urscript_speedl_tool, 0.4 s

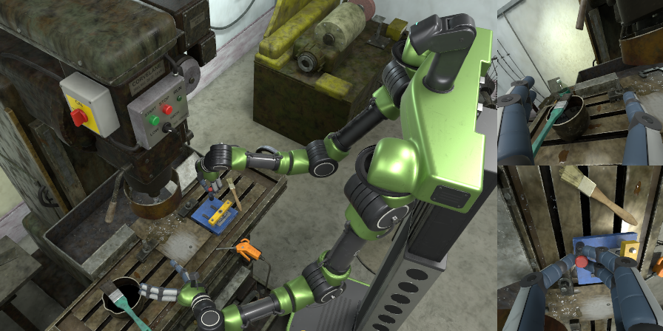R -134 1282 958, 3 100 -3, 81 -4 -58, 7, tips 0 -14 145, 12 12 146, -12 9 146. L -258 1202 575, -88 0 48, 43 44 79, 126, tips 0 75 145, 12 -74 147, -12 -74 147. Base. Camera 1355, 1 77 64, 100 -1 0

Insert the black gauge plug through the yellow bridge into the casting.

speedl(in_tool([0.000, 0.001, -0.052, 0.00, 0.00, 0.00]), a=5) # right
rq_move(255) # right
set_thumb([0.000, 0.000, 0.000]) # right
set_index([0.000, 0.000, 0.000]) # right
set_middle([0.000, -0.003, -0.001]) # right
speedl(in_tool([0.000, 0.000, 0.000, 0.00, 0.00, 0.00]), a=5) # left
rq_move(0) # left
set_thumb([0.000, 0.000, 0.000]) # left
set_index([0.000, 0.000, 0.000]) # left
set_middle([0.000, 0.000, 0.000]) # left
set_base([0.000, 0.000, 0.000])
